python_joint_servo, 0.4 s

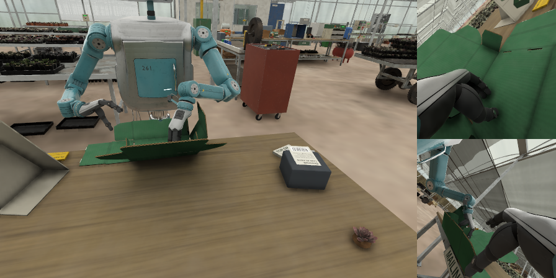R joints -18 34 7 117 128 -49 -93, 366 -189 907, 44 70 -56, 29 48 83, 96, tips 16 -12 123, 21 103 125, 4 107 125. L joints 45 24 -55 106 27 -74 33, 488 48 837, -2 -3 -100, -88 47 0, 34, tips 15 -21 124, 21 -70 125, 4 -71 124. Torso joints 292. Base. Camera 1249 -22 1287, -84 23 -49, 24 97 3
right.servo_j([-0.315, 0.602, 0.119, 2.033, 2.230, -0.851, -1.621])
right.gripper.move(0.096)
right.move_thumb(0.016, -0.012, 0.123)
right.move_index(0.021, 0.103, 0.125)
right.move_middle(0.004, 0.107, 0.125)
left.servo_j([0.781, 0.422, -0.956, 1.858, 0.475, -1.289, 0.568])
left.gripper.move(0.034)
left.move_thumb(0.015, -0.021, 0.124)
left.move_index(0.021, -0.070, 0.125)
left.move_middle(0.004, -0.071, 0.124)
torso.move(0.292)
base.move(0.000, 0.000, 0.000)

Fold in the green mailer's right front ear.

right.servo_j([-0.198, 0.543, -0.026, 1.929, 2.173, -0.816, -1.669])
right.move_thumb(0.015, -0.012, 0.123)
right.move_index(0.022, 0.106, 0.124)
right.move_middle(0.004, 0.107, 0.126)
left.servo_j([0.769, 0.423, -0.961, 1.846, 0.467, -1.270, 0.567])
left.gripper.move(0.033)
left.move_thumb(0.015, -0.024, 0.124)
left.move_middle(0.004, -0.072, 0.125)
